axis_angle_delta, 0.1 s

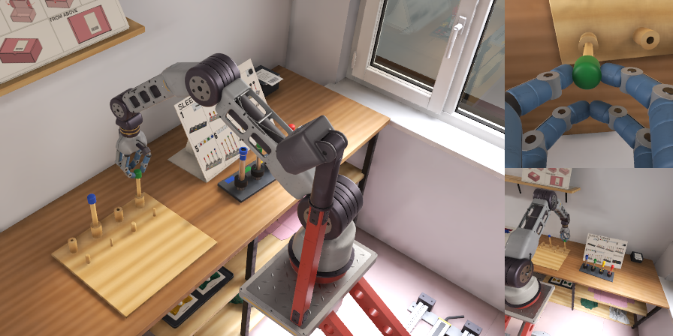R 929 51 160, 0 0 -100, 8 100 0, 19, tips 18 -19 146, 18 16 146, -18 6 143, -18 -5 143. Base. Camera -217 962 1425, 45 -61 -65, -77 -64 6

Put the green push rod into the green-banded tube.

position: 0.0 0.0 0.2; gripper: 0.4; thumb: 0.0 1.5 -0.6; index: 0.0 -2.1 -0.9; middle: 0.0 -1.3 -0.6; ring: 0.0 1.3 -0.7
base: 0.0 0.0 0.0
